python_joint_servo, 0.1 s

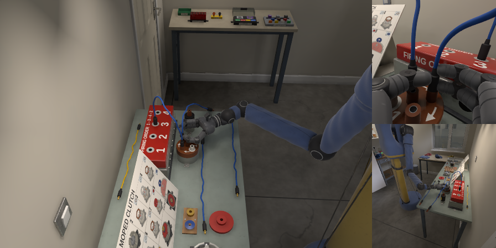R joints -12 9 97 83 -69 4 94, 213 -953 121, 88 -46 -8, -46 -89 6, 7, tips 0 -15 158, 15 13 161, -15 15 161. Torso joints 922. Base. Camera 1105 -270 1193, -60 -44 -66, -59 81 -1
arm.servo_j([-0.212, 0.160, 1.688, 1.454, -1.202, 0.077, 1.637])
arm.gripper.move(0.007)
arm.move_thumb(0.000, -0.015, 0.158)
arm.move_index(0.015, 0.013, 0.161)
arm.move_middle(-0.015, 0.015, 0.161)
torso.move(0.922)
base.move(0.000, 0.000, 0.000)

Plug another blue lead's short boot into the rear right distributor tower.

arm.servo_j([-0.213, 0.159, 1.689, 1.459, -1.202, 0.076, 1.636])
arm.gripper.move(0.000)
arm.move_thumb(0.000, 0.007, 0.143)
arm.move_index(0.015, -0.006, 0.149)
arm.move_middle(-0.015, -0.007, 0.148)
